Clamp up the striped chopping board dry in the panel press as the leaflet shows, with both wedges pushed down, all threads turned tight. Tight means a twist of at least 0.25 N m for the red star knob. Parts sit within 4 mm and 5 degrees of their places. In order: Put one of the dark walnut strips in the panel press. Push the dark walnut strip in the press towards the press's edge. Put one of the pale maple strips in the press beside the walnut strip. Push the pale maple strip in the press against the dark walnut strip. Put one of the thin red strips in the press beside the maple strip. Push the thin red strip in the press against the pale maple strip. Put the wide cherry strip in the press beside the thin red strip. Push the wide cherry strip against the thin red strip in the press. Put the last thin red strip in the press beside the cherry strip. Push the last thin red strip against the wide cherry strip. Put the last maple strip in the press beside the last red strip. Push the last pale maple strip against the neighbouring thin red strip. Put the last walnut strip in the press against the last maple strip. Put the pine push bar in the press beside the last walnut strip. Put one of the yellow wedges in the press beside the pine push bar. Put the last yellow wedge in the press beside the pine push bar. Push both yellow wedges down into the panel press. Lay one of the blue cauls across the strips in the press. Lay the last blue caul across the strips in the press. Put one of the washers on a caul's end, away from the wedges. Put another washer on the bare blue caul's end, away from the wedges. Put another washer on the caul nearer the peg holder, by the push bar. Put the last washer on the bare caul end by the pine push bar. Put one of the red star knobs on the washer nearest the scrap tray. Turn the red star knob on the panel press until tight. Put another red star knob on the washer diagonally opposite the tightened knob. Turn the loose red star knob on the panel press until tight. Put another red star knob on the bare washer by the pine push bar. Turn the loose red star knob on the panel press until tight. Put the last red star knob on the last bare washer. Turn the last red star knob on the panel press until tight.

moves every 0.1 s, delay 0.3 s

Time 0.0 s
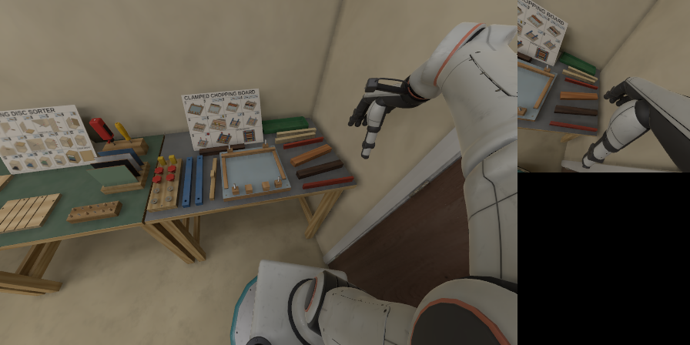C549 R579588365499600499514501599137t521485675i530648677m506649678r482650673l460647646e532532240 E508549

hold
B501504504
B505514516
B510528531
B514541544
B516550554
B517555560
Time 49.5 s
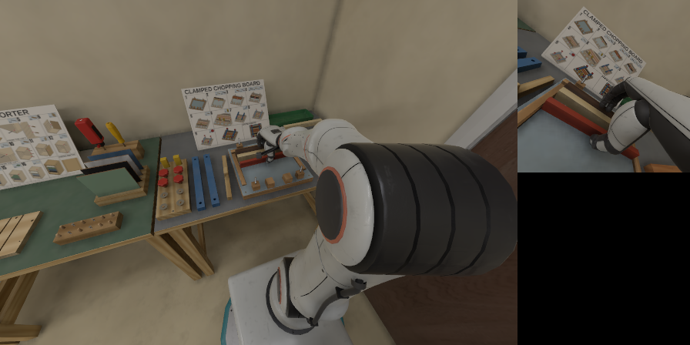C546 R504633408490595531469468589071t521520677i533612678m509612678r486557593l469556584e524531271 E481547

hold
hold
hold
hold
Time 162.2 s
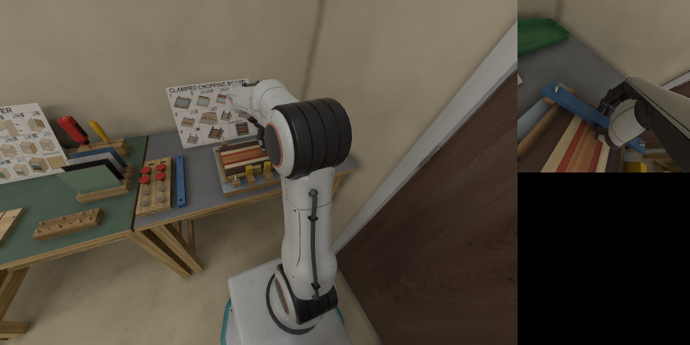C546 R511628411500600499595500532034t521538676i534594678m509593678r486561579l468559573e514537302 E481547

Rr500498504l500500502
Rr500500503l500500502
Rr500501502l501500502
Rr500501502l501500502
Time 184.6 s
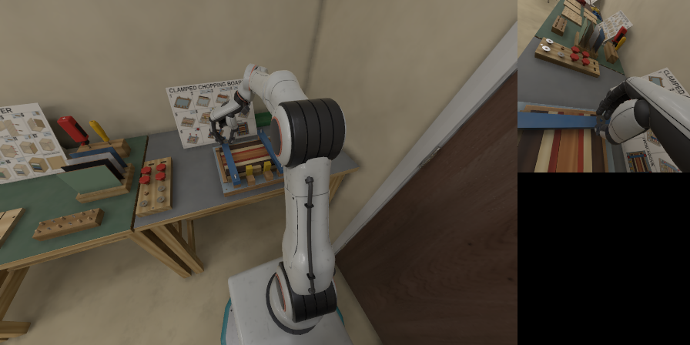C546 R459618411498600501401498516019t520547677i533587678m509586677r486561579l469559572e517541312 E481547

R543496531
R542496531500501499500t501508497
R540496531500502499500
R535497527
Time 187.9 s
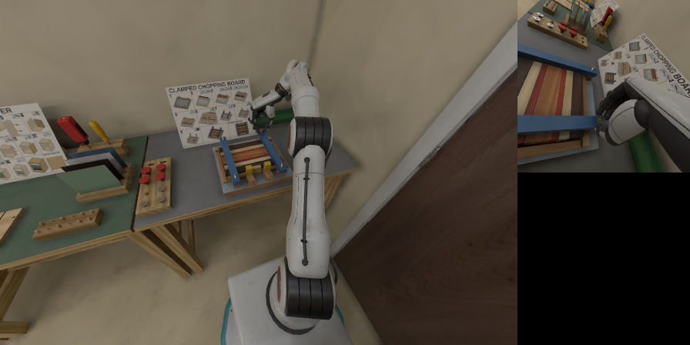C546 R500623442498600496402499519018t522547676i533587678m508586677r486561579l469559572e529564341 E481547

Ri500502500m500502500
Rt500499499i500502500m500503500
Rt500498500i500503500m500504501
R500500499t500497500m500505501
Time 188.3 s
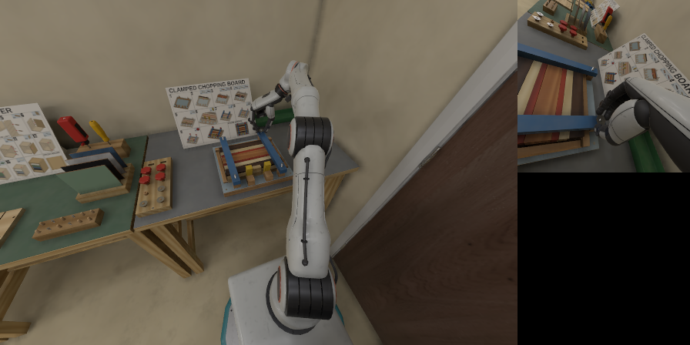C546 R499624442498600497402499519020t521546676i534587678m508586677r486561579l469559572e529564340 E481547

Rt500498500m500505501
Ri500501500m500505501
hold
Rt500501500m500504501
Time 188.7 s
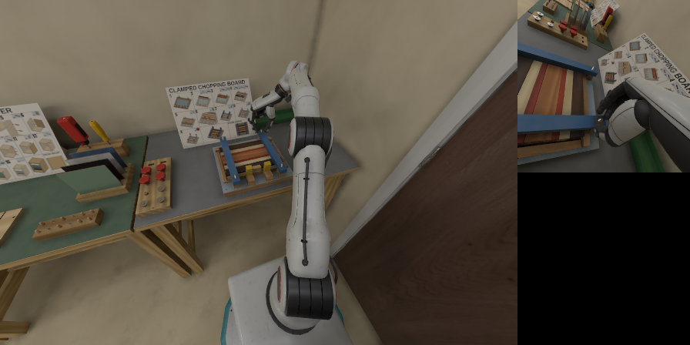C546 R500624442498600497402499519024t521543676i533590678m508588677r486561579l469559572e529564340 E481547

Rm500504502
hold
R500498499
R500489499
R497479496m500501501r501500500l499500500
R485478485t500499500r501498505l500498504
R472485473i500501500m501498499r500498505
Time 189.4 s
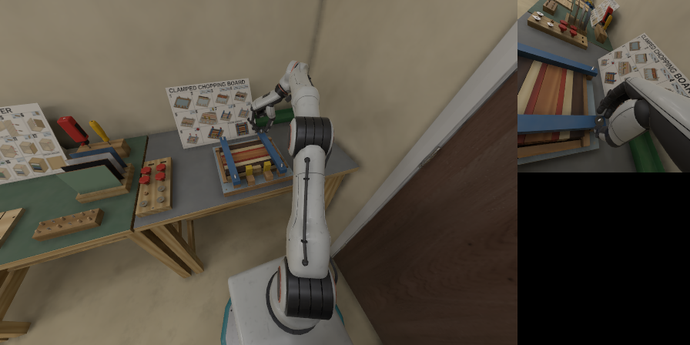C546 R500623442498600497402499519027t521543676i534591678m508592677r486561579l469559572e529564340 E481547

R464495466501499499500t500498501r499496506l502497508
R461501463r499498507l501499505
R460503462500499500500r499500506l501500505
R460503462500499501500r500500506l500500502
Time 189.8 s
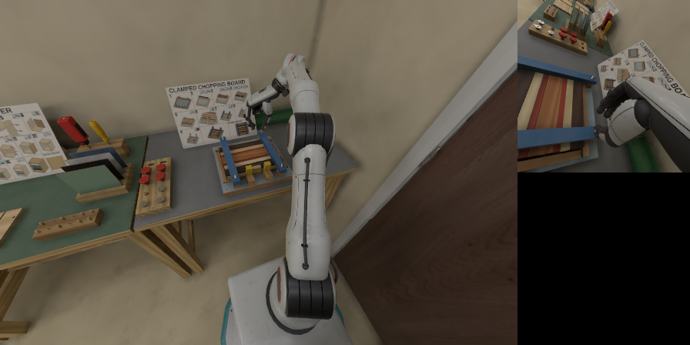C546 R493616437498600497402499519028t521543676i534591678m508593678r487559583l469558575e526557335 E481547

R461503463r500500503l500500502
R461504463500499500500r500500503l500500502
R461504463500499500500r500500502l501500502
R460503462500499501500
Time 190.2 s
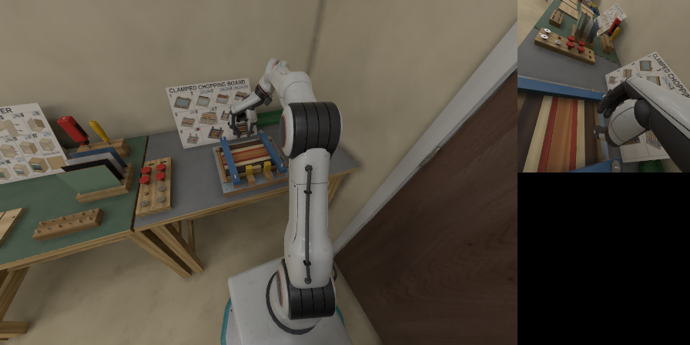C546 R477618421499600498402499517030t521541677i534592678m509592678r486557590l469557582e520545319 E481547

R461503463501499501500l501499501
R461503463
R460504462500499501500
R460504462500498501500
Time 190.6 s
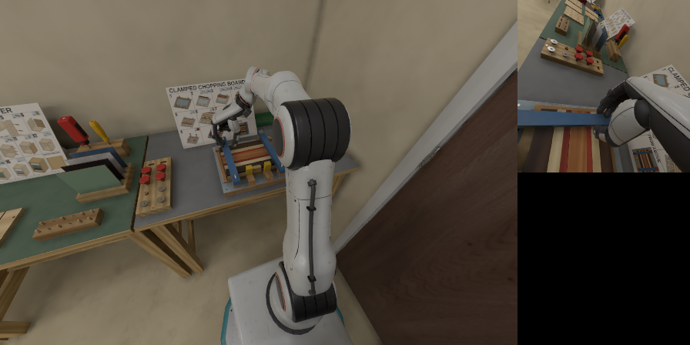C546 R460620405500600498401500516030t521541677i534592678m509592678r486557594l470556584e517539307 E481547

R462504463
R461503462500499501500
R461503462
R461503463500499501500
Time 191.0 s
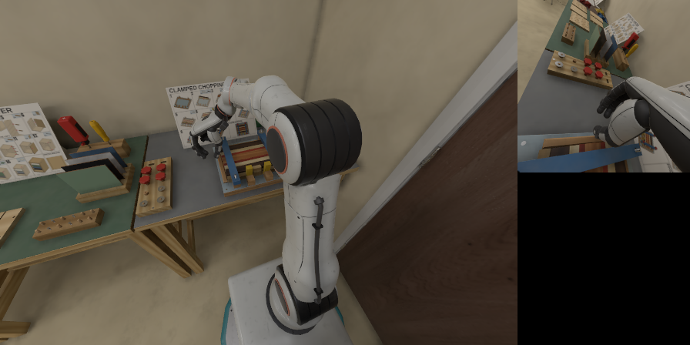C546 R444622391500600499401500515030t521541677i534592678m509592678r486557594l470555584e514535297 E481547

R461503463
R461504462501499501500
R462504463501499501500
R461503463500499501500
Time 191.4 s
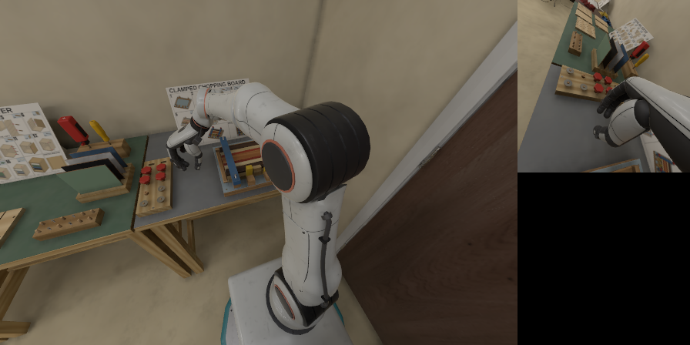C546 R425624373500600499401500513030t521541677i534592678m509592678r486557594l470555584e513534290 E481547

R461503463500499501500
R461503463
R463503465500499502500
R467504469500499502500
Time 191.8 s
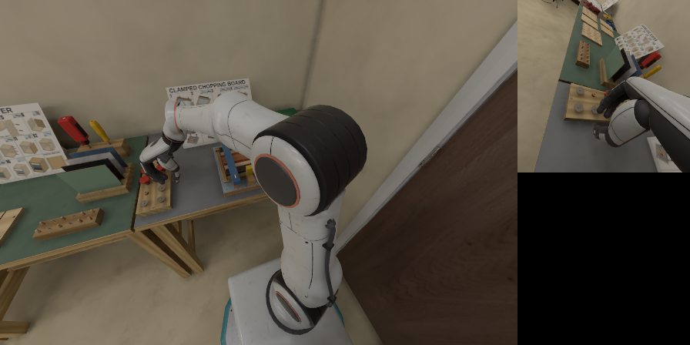C546 R408627357501600500401501512030t521541677i534592678m509592678r486557594l470555584e510533287 E481547

R478508479500499501500
R490510490
R497507497
hold
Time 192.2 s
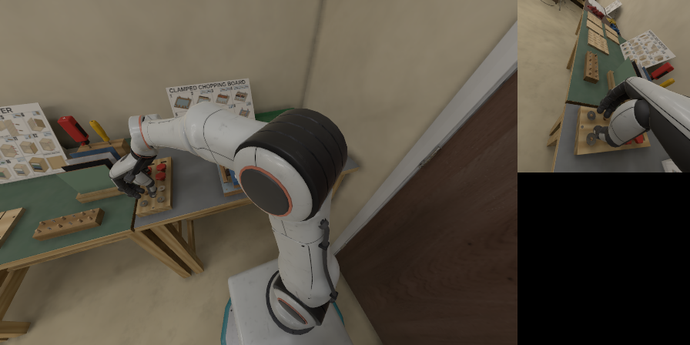C546 R392629342501600500401501511030t521541677i534592678m509592678r486557594l470555584e506534286 E481547

hold
hold
hold
hold
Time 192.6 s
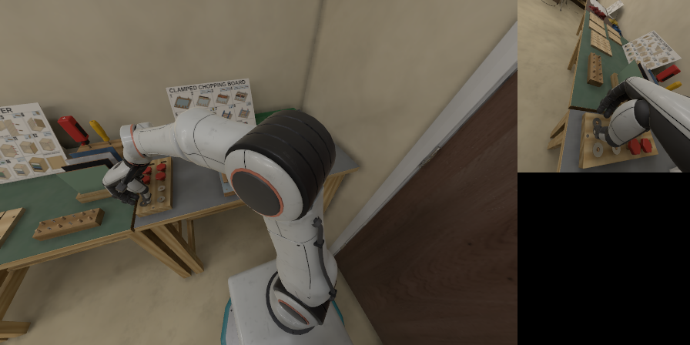C546 R389632339500600500401500510030t521541677i534592678m509592678r486557594l470555584e504535286 E481547

R502499500
R502499501
hold
hold
hold
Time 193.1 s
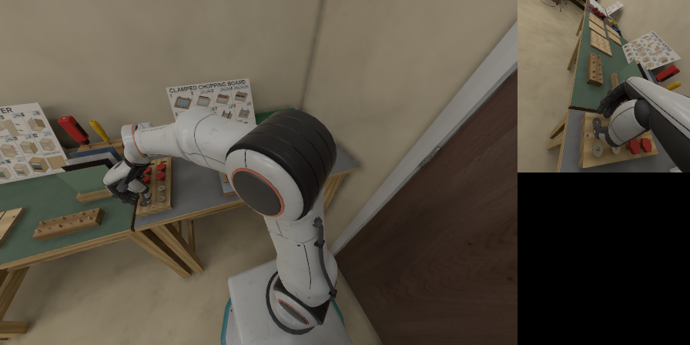C546 R389632339500600500401500511030t521541677i534592678m509592678r486557594l470555584e504535286 E481547

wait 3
R502505499501500501500
R502511499501500502500
R502512500
R502509500500500501500
R501505500
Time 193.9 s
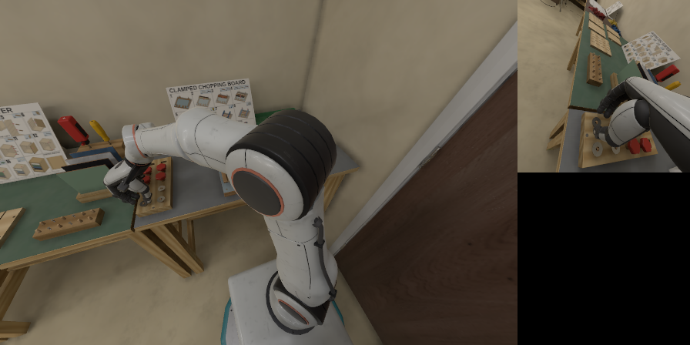C546 R389633339499600500401499511030t521541677i534592678m509592678r486557594l470555584e504535286 E481547

hold
hold
Rt500505500i500495500m500495500
Ri500489500m500490500
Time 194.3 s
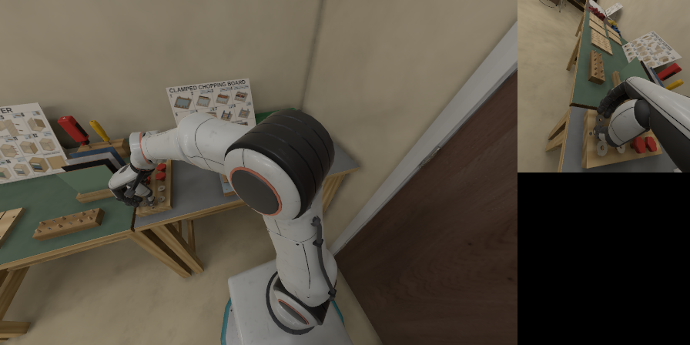C546 R390637339498600501401498510030t521541677i534592678m509592678r486557594l470555584e504535286 E481547

Rt500506500i500493500m500495500
Rt500506500i500498500m500495500
Rt500504499i500499499m500501500
Rt501508498i499496499m500498499r500501497l500500498
Rt501511496i499494498m500497498r500500496l501500496
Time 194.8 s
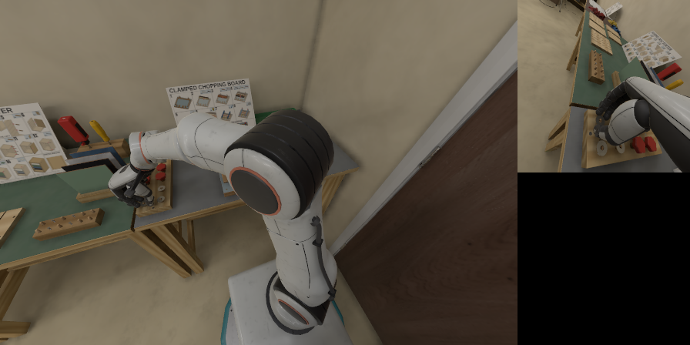C546 R390637340498600501401498511021t521543677i534585679m509584678r486557594l470555584e503535287 E481547

Rr500500496
Rt501511497i499493498m499495498r500500496l501501496
Rr500500496l501501496
Rr500500496
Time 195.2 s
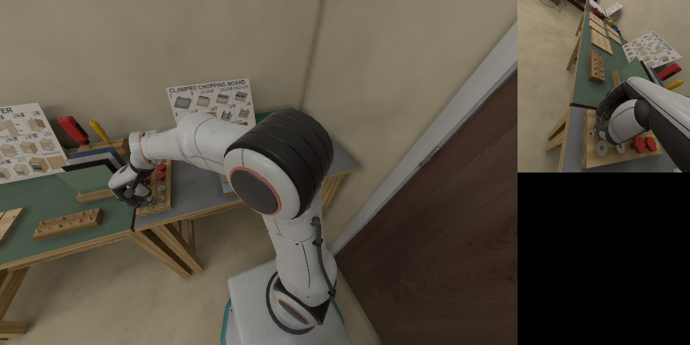C546 R390637340498600501401498510019t521545677i534585678m509585677r486557591l470555582e503535287 E481547

Rm500496499r500501496l500501497
Rr500501496l500501497
hold
Rr499501496l500501497
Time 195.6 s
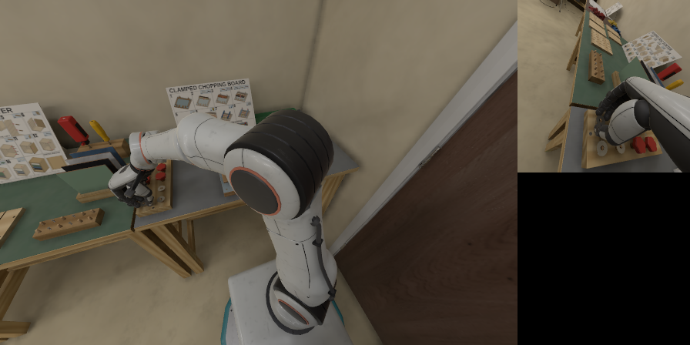C546 R389637339498600501401498510018t521546676i534585678m508584677r486557586l470556578e503535287 E481547

R502494500
R503483502
R510478512500499500500r500502499l500501499
R522482528500498500500
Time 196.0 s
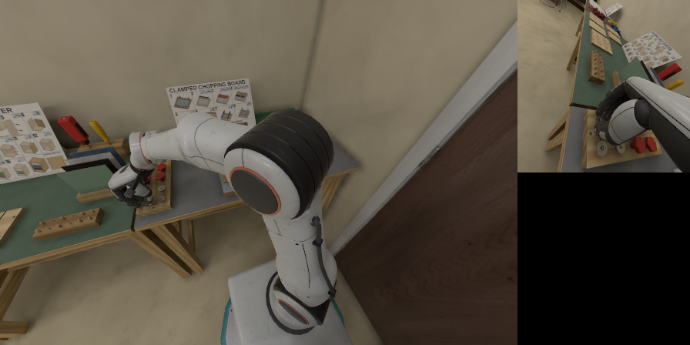C546 R389637339498600501401498510018t521546676i534584678m508584677r486558582l470558574e503535287 E481547

R530488540500498500500
R533490544500498500500r499502499
R534491544500497499500
R534491544
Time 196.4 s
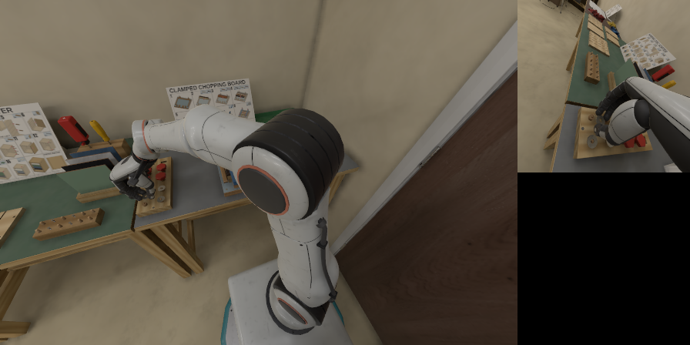C546 R394630345498600501400498509017t521546676i534585678m508584678r486560580l469559572e506534287 E481547

R533491544500498499500
R534491544500497499500
R534492544500497498500
R534491545500498498500
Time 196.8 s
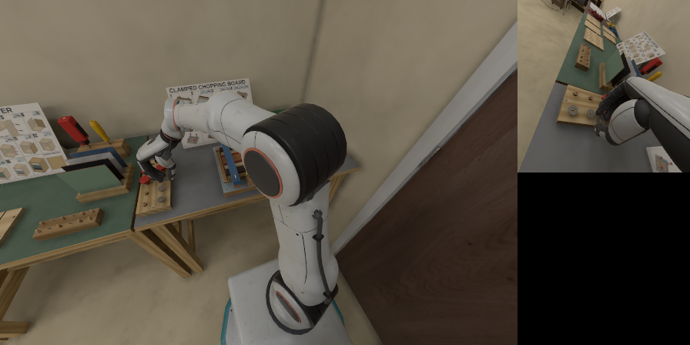C546 R407626364497600501400497505017t521546676i534585678m508584678r485561579l469559572e508535292 E481547

R534491544500498499500
R534491543500498499500
R534491543500498499500
R533491544500498499500
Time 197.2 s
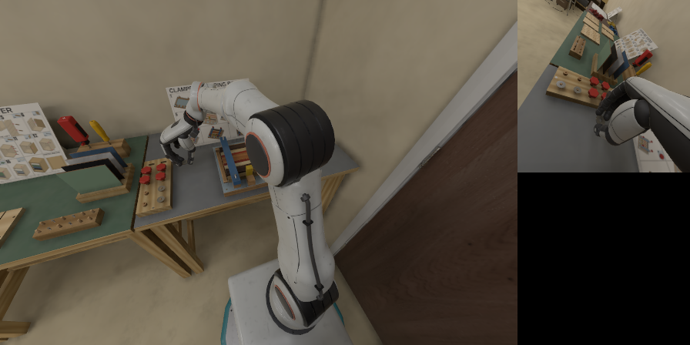C546 R420623381498600501400498502017t521546676i534585678m508584678r485561579l469559572e508538301 E481547

R533492543500497499500
R533491543
R532491542501498499500
R531492540501498499500
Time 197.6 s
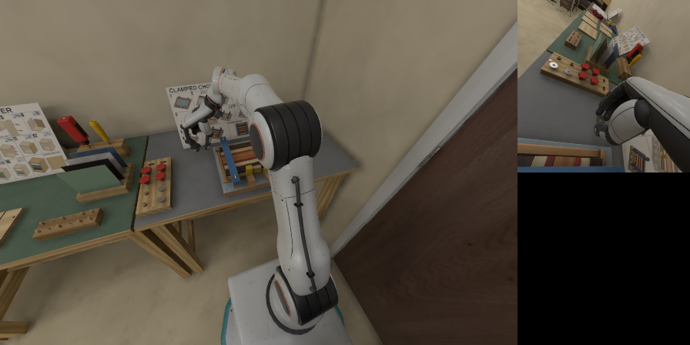C546 R435618403498600500400498498017t521546676i534585678m508584678r485561579l469559572e508543313 E481547

R525497531500498499500
R515505518
R506508508
hold
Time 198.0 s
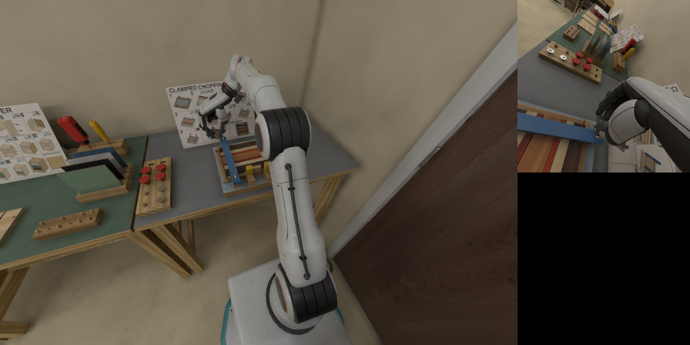C546 R449615421499600501400499494017t521546676i534585678m508584678r485561579l469559572e510553328 E481547

hold
hold
hold
hold
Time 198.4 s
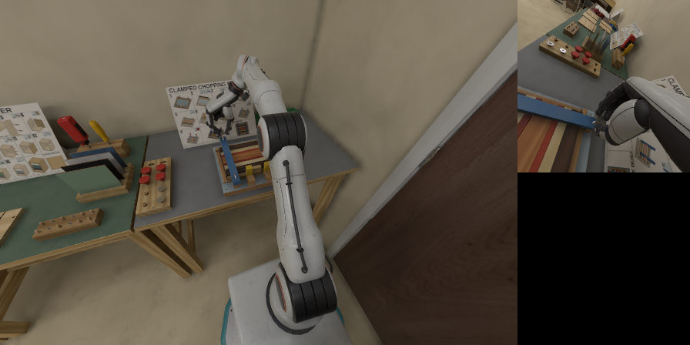C546 R453617426499600500400499493017t521546676i534585678m508584678r485561579l469559572e510558334 E481547

R500499498
hold
R500499499
hold
hold
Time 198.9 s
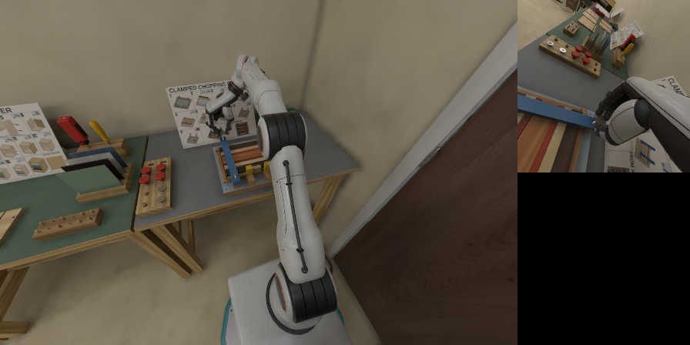C546 R453617426499600500400500493017t521546676i534585678m508584678r485561579l469559572e510558333 E481547

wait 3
R501503499502500502500
R501506498503500504500
R502507498503500504500
R502507499503500503500
